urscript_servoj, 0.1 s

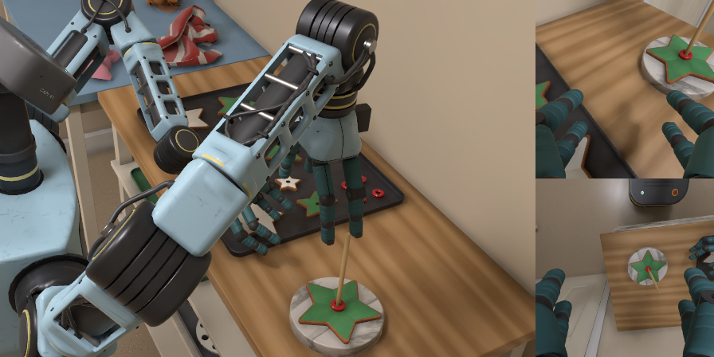R joints -17 145 50 75 140 -115 -60, 398 -259 369, 0 0 -100, 0 100 0, 112, tips 19 -66 131, 19 66 131, -19 66 131, -19 -66 131. L joints 130 35 -129 136 -144 41 8, 460 9 79, 66 -47 -59, -58 -81 1, 80, tips 19 48 131, 19 -48 131, -19 -48 131, -19 48 131. Torso joints 552. Base. Camera 73 -852 912, 31 73 -61, 93 -37 4
servoj([-0.2960, 2.5315, 0.8654, 1.3045, 2.4517, -2.0098, -1.0483]) # right
rq_move(0) # right
set_thumb([0.019, -0.066, 0.131]) # right
set_index([0.019, 0.066, 0.131]) # right
set_middle([-0.019, 0.066, 0.131]) # right
set_ring([-0.019, -0.066, 0.131]) # right
servoj([2.2664, 0.6164, -2.2516, 2.3689, -2.5113, 0.7164, 0.1369]) # left
rq_move(72) # left
set_thumb([0.019, 0.048, 0.131]) # left
set_index([0.019, -0.048, 0.131]) # left
set_middle([-0.019, -0.048, 0.131]) # left
set_ring([-0.019, 0.048, 0.131]) # left
set_torso([0.552])
set_base([0.000, 0.000, 0.0000])

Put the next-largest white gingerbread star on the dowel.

servoj([2.2946, 0.9978, -2.3670, 2.4601, -2.4708, 0.6165, -0.2230]) # left
rq_move(71) # left
set_index([0.019, -0.049, 0.132]) # left
set_ring([-0.019, 0.049, 0.131]) # left
